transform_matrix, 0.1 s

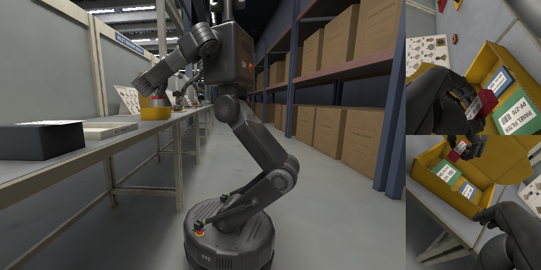R 403 -235 981, 0 0 -100, 82 57 0, 96, tips 15 -10 124, 21 102 126, 4 104 125, -13 104 122, -27 102 103. L 506 -19 974, 35 24 -91, -56 83 0, 20, tips 15 -30 124, 21 -65 125, 4 -65 125, -12 -61 121, -28 -63 109. Base. Camera -385 907 938, 51 -84 -18, -86 -51 -2
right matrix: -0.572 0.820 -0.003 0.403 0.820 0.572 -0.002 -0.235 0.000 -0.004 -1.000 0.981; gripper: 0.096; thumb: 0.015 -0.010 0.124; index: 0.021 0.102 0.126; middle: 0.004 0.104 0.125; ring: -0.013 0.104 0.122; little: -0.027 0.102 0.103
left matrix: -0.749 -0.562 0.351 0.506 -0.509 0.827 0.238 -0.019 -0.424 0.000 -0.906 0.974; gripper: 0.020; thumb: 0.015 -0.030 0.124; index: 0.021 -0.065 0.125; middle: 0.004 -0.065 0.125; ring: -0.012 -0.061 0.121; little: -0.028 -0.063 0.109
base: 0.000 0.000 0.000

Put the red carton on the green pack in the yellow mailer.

right matrix: -0.572 0.820 -0.003 0.403 0.820 0.572 -0.002 -0.236 0.000 -0.004 -1.000 0.981; index: 0.021 0.103 0.125; middle: 0.004 0.103 0.125; little: -0.028 0.103 0.103
left matrix: -0.745 -0.569 0.348 0.523 -0.515 0.822 0.242 -0.006 -0.424 0.001 -0.906 0.941; gripper: 0.005; thumb: 0.014 -0.044 0.119; index: 0.020 -0.057 0.123; middle: 0.005 -0.060 0.124; ring: -0.012 -0.058 0.120
